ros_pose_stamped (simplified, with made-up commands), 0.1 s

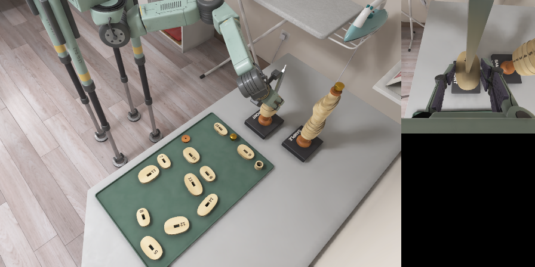R 775 298 161, 3 65 -76, 100 0 4, 53. Base. Camera 1085 -377 937, -40 40 -83, 67 74 4
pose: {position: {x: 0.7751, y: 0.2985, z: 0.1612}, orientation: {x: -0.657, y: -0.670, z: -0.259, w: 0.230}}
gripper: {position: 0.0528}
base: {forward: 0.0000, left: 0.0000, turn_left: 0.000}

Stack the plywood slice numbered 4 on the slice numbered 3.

pose: {position: {x: 0.7751, y: 0.2984, z: 0.1605}, orientation: {x: -0.657, y: -0.670, z: -0.259, w: 0.230}}
gripper: {position: 0.0660}
base: {forward: -0.0001, left: 0.0000, turn_left: 0.000}
